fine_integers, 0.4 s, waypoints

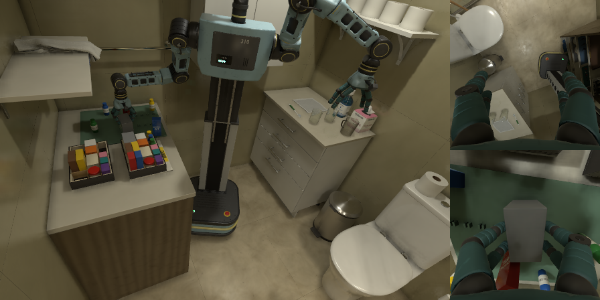R 57 -538 88, -1 -1 -100, 54 -84 0, 52, tips 18 -33 131, 19 35 131, -19 35 131, -19 -33 131. L 325 465 461, 0 0 -100, 0 -100 0, 112, tips 19 66 131, 19 -66 131, -19 -66 131, -19 66 131. Base. Camera 1164 -81 863, -77 8 -64, 0 99 13
5708,-53835,8806,30123,8744,-166,5211,1850,-3344,13094,1857,3487,13131,-1857,3478,13100,-1857,-3339,13110,32476,46466,46103,31405,-6,-33,11170,1858,6606,13106,1857,-6613,13102,-1857,-6612,13102,-1857,6610,13103,0,0,0

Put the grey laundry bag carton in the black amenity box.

7764,-52098,15257,27939,8103,-909,3742,1850,-2801,13043,1857,2595,13047,-1857,2470,12994,-1857,-2389,13000,32495,46477,46114,31414,-7,-20,11170,1858,6606,13106,1857,-6613,13102,-1857,-6612,13102,-1857,6610,13103,-2,-2,0
